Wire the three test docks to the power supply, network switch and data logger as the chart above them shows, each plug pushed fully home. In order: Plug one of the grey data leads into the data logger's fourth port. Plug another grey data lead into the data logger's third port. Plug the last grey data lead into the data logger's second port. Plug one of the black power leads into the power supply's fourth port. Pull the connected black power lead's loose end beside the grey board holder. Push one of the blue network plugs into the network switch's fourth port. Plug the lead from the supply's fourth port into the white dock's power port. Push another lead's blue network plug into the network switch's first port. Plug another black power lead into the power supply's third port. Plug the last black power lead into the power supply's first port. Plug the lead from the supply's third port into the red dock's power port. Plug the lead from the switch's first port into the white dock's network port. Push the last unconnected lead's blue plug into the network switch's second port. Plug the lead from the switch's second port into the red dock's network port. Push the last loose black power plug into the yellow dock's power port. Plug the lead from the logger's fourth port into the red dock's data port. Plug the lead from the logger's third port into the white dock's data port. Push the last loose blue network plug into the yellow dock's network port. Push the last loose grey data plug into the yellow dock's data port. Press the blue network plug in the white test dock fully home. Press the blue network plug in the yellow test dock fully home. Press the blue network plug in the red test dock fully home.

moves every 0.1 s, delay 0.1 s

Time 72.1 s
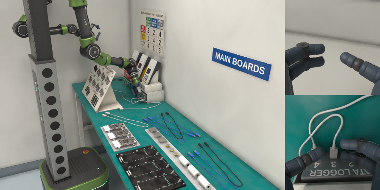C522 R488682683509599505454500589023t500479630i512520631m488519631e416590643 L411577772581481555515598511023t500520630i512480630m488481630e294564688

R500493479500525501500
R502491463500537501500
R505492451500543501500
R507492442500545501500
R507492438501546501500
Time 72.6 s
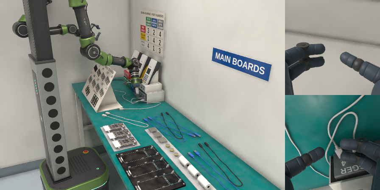C522 R489679670510599502494499600023t500479630i512520631m488519631e417590642 L411577772581481555515598511023t500520630i512480630m488481630e294564688

R506493438502546500500
R503493438502546498500
R501493441503546497500
R497494443504545495500
R494495447505545494500
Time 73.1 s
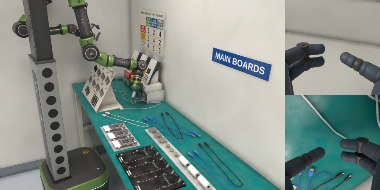C522 R491676645512599499557494582023t500479630i512520631m488519631e417590638 L411577772581481555515598511023t500520630i512480630m488481630e294564688

R491495451505545494500
R489495457504545494500
R486495461504545495500
R483496466504545496500
R480497470504546497500
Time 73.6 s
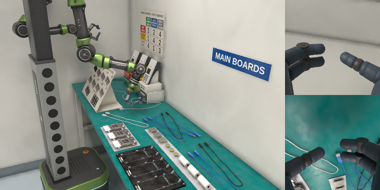C522 R488674625518598496594483529023t500479630i512520631m488519631e412591634 L411577772581481555515598511023t500520630i512480630m488481630e294564688

R478497474504546497500
R476497478505546498500
R474497482505545498500
R472497485505545499500
R468498489505545499500
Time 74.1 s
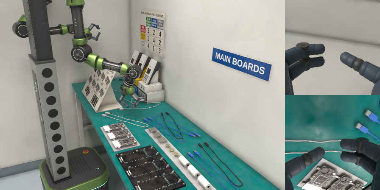C522 R478673615517598491591480464023t500479630i512520631m488519631e406591634 L411577772581481555515598511023t500520630i512480630m488481630e294564688

R466498492506546500500
R463499497506546500500
R461499500507546501500
R457500504507545502500
R455500507508545503500
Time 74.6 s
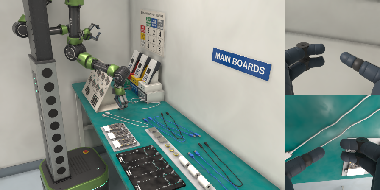C522 R465673612511599490554485417023t500479630i512520631m488519631e394590640 L411577772581481555515598511023t500520630i512480630m488481630e294564688

R453501512508545504500
R452502515508544505500
R453503518507543504500
R458504518505541502500
R468505516503537500500
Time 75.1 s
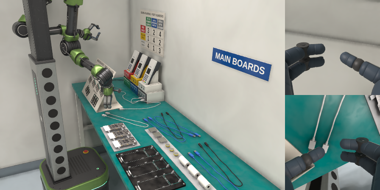C522 R445673617501600497493497400023t500479630i512520631m488519631e384586654 L411577772581481555516598511023t500520630i512480630m488481630e294564688

R479506511501531500500
R489504506500520500500
hold
hold
hold
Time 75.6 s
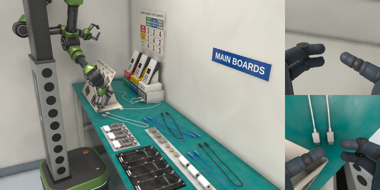C522 R436675621500600500454500411023t500479630i512520631m488519631e381581666 L411577772581481555516598511023t500520630i512480630m488481630e294564688

hold
hold
R500516502500501500500
R500531504500502500500
R500542504
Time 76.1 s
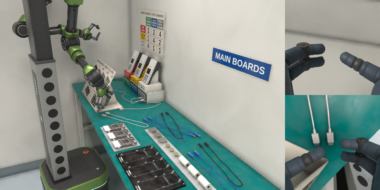C522 R436677622500600500453500412023t500479630i512520631m488519631e381582666 L411577772581481555516598511023t500520630i512480630m488481630e294564688

R500540503500502499500
R500533502
R500524501
R500514500500500500500
R500507500
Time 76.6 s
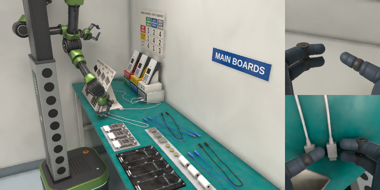C522 R436692623500600500451500413023t500479630i512520631m488519631e384584661 L411577772581481555515598511023t500520630i512480630m488481630e294564688

hold
hold
hold
Rt500503501i500496500m500496500
Rt500504501i500495500m500495500
Ri500495500m500495500
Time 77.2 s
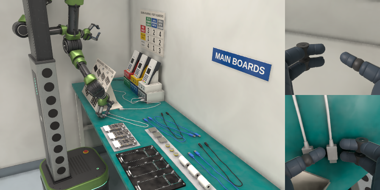C522 R436693623501600500452501413022t500480629i512519631m488519631e385585660 L411577772581481555516598511023t500520630i512480630m488481630e294564688

Rt500505500i500495500m500495500
Rt500505500i500495500m500495500
Rt500505500i500495500m500495500
Rt500501499i500499499m500499499
Rt500503498i500499498m500498498
Ri500499498
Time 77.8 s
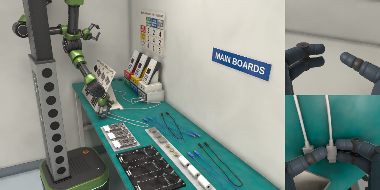C522 R436693623501600500452501413012t500483630i512513631m488513631e385585660 L411577772581481555516598511023t500520630i512480630m488481630e294564688

Rt500504499i500498499
R499500500t500504499
R499497500
R499494500
R500487500t500503499
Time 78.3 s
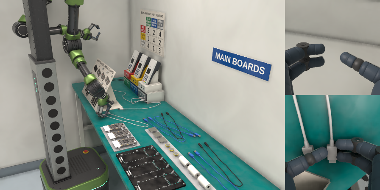C522 R436692623500600500452500413012t500484629i512513630m488513630e385585661 L411577772581481555516598511023t500520630i512480630m488481630e294564688

R500482500t500502499
R500476500
R500473500
R500474500
R500478499
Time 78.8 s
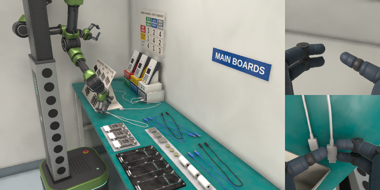C522 R436684623500600500452500413012t500484629i512513630m488513630e382583664 L411577772581481555516598511023t500520630i512480630m488481630e294564688

R500486500
hold
hold
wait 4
R501501499
hold
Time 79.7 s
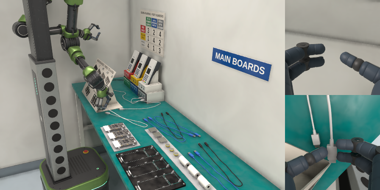C522 R436679623500600500452500413012t500484629i512513630m488513630e380582666 L411577772581481555516598511023t500520630i512480630m488481630e294564688

hold
hold
R516499498500487500500t500503498
R532498496500474500500t500505497i500496498m500496498
R552497499500462500500t500506497
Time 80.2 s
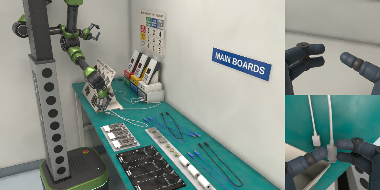C522 R438679622500600500457500410012t500484629i512513630m488513630e380582665 L411577772581481555516598511023t500520630i512480630m488481630e294564688

R563497507500458500500i500495498m500495498
R569496517501455499500t500506497
R569494526500454499500t500507496i500494497m500494497
R564491534499453497500
R557488539498453495500
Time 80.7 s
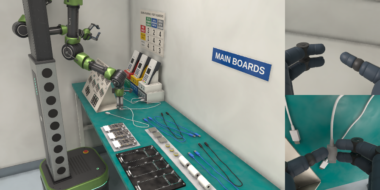C522 R464678627501600499518499402011t500485628i512513630m488513630e390589641 L411577772581481555515598511023t500520630i512480630m488481630e294564688

R548484543497454492500i500493497
R539482545496454489500
R530481546495455486500
R522480545496455485500
R514481544496455486500
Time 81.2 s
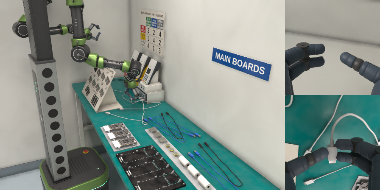C522 R483671646516599498574486435010t500485628i512513631m488513630e404591634 L411577772581481555515598511023t500520630i512480630m488481630e294564688

R509481543496455488500
R505483541495454489500
R501484539495454491500
R498486537495454492500
R495488536494454494500
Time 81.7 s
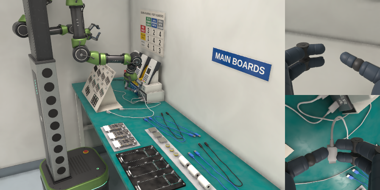C522 R486664663531595508595469495010t500485628i512513631m488513630e404591634 L411577772581481555515598511023t500520630i512480630m488481630e294564688

R494491534494453495500
R492493533493453496500
R491496531492453496500
R490499529492454497500
R490504527491454497500
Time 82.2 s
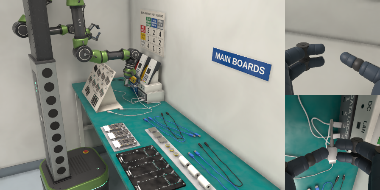C522 R483661678529594519574466558010t500485628i512513631m488513630e406591634 L411577772581481555515598511023t500520630i512480630m488481630e294564688

R491508525490454498500
R493513523489454500500t500506497i500493495
R495518522487455502500
R497526519484456506500
R501533517482458508500
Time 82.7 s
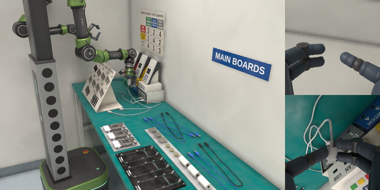C522 R480666688516597519520478595010t500485628i512513630m488513630e410591638 L411577772581481555515598511023t500520630i512480630m488481630e294564688

R506542512481460509500
R511547508482462508500
R514545503487465505500
R514538499492470503500
R509525497497480501500
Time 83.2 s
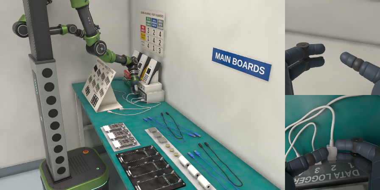C522 R483684692499600498466501594010t500485628i512513630m488513630e424587653 L411577772581481555515598511023t500520630i512480630m488481630e294564688

hold
hold
hold
hold
hold
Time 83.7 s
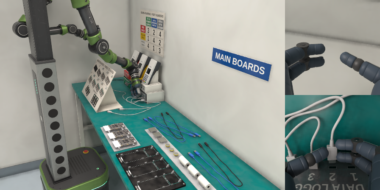C522 R485688691499600497454503589010t500485628i512513630m488513630e427586657 L411577772581481555515598511023t500520630i512480630m488481630e294564688

R503500501507499500500
R506500501512498501500
R505499501512498501500
hold
Rt500505499m500494497
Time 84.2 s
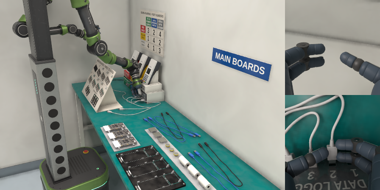C522 R486688692498600507452493588010t500486628i512513630m488513630e426587653 L411577772581481555515598511023t500520630i512480630m488481630e294564688

R500500499t500503500i500494497m500496498
hold
hold
hold
R500500500499500499500t500505497i500494496m500495497
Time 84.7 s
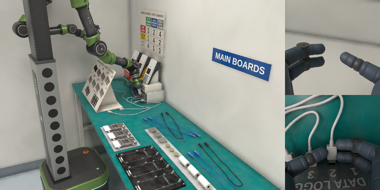C522 R486688692498600508452492587011t500485629i512513630m488512630e425587652 L411577772581481555515598511023t500520630i512480630m488481630e294564688

R501500500t500506497i500493496
R503500501498500499500t500505498
R504500501i500494497m500495498
R505499502
R505499502
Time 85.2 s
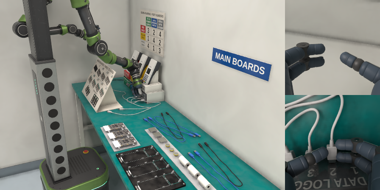C522 R487688692499600506452494588011t500485629i512513630m488512630e426587653 L411577772581481555515598511023t500520630i512480630m488481630e294564688

R504499501m500496498
hold
hold
hold
R504499501
R505499502
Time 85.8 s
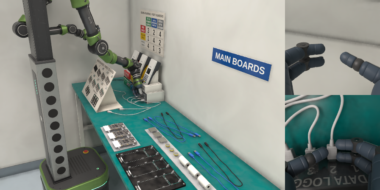C522 R488688693499600506452494588011t500485629i512513630m488512630e427586654 L411577772581481555515598511023t500520630i512480630m488481630e294564688

hold
R505499502
hold
hold
R502499501t500503499i500495498m500496498
R501499500500500499500t500501499i500498499m500499499
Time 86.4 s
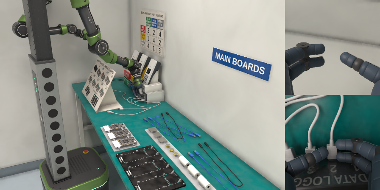C522 R489688693499600506452494588011t500485629i512513630m488513631e428586655 L411577772581481555516598511023t500520630i512480630m488481630e294564688

R500502500498501494500t500499500i500501500m500501500
R500505499497502489500t500498500i500502500m500502500
R500505499497502490500t500496500i500504500m500503500
R500503499498501494500t500495500i500504500m500504500
hold
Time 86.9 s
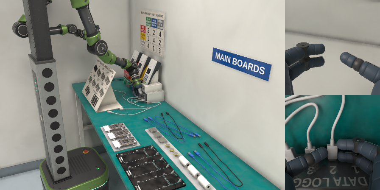C522 R489689693507600504453500588013t500484629i512515630m488514631e426587654 L411577772581481555515598511023t500520630i512480630m488481630e294564688

Rt500495501
Rt500495502
hold
Rt500495503
Rt500495503
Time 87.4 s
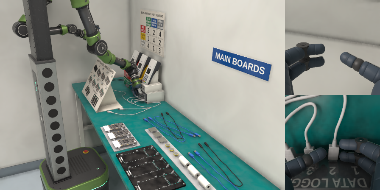C522 R489689693510599503454503589019t500482628i512518630m488518631e425586655 L411577772581481555515598511023t500520630i512480630m488481630e294564688

Rt500494503
Rt500501502i500495500m500495500
Rt500503502
Rt500503501m500495500
Rt500504501i500501500m500495500
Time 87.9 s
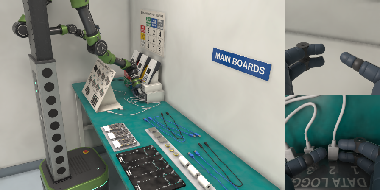C522 R489689693510599502454503589016t500483629i512516631m488515631e425586655 L411577772581481555516598511023t500520630i512480630m488481630e294564688

Rt500502499i500498499m500497499
Rt500507496i500494497m500494496
Rt500511492i500489495m500490494
Rt500512491i500489494m500489493
Rt500512492i500489495m500489494
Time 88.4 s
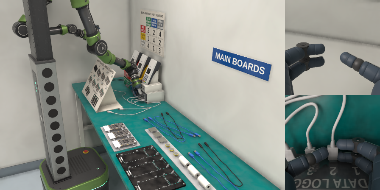C522 R489689693510599503454502589011t500486628i512514630m488513630e425586655 L411577772581481555515598511023t500520630i512480630m488481630e294564688

R503499500501500500500t500511493
R505498501t500511494
R507497501502500500500
R508496502502500500500
R510496503
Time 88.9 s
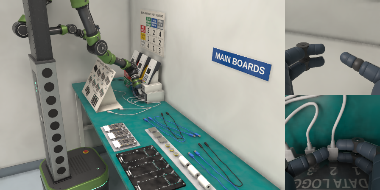C522 R489689692510599503453502588010t500487627i512514630m488513630e426586655 L411577772581481555516598511023t500520630i512480630m488481630e294564688

R511497504
R513498505501501500500
R514498505
hold
hold
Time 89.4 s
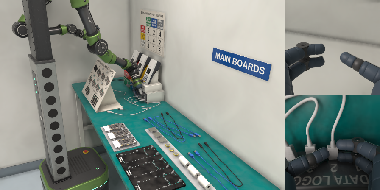C522 R490689693509600504454500589010t500487628i512514630m488514631e427586655 L411577772581481555516598511023t500520630i512480630m488481630e294564688

hold
hold
R506499502
R501500500
R499500499
R498500498
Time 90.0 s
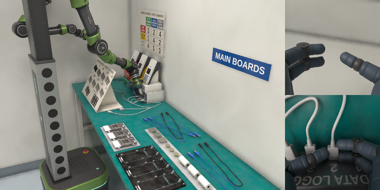C522 R490689693509599505453500588010t500487628i512514630m488514631e427586655 L411577772581481555516598511023t500520630i512480630m488481630e294564688

hold
hold
hold
Rt500508495i500492497m500491496
Rt500503498i500497499m500497499
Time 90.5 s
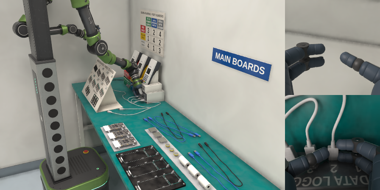C522 R490689693509599505454500589009t500487628i512514630m488514631e426587654 L412577772581481555515598511023t500520630i512480630m488481630e294564688

Rt500499500i500501500m500501500
R499500498500500500500t500498500i500502500m500502500
Rt500497500i500503500m500503500
Rt500496500i500503499m500504499
Rt500496500i500503499
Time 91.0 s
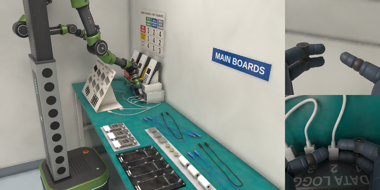C522 R490689693509599505454500589013t500486627i512516630m488516631e426587654 L411577772581481555515598511023t500520630i512480630m488481630e294564688

Rt500495501i500502500
R499499499i500501500m500501500
R497496498t500495502
R493491496
R488483494t500496502
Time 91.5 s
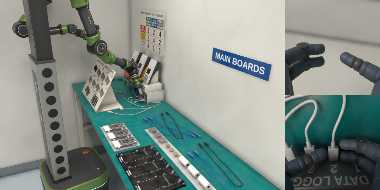C522 R490689693510599505454500589019t500483627i512519630m488519630e425587654 L411577772581481555515598511023t500520630i512480630m488481630e294564688

R484478493t500498501
R487482494t500501500
Rt500501500
R497497499t500501501i500500501
Rt500500501
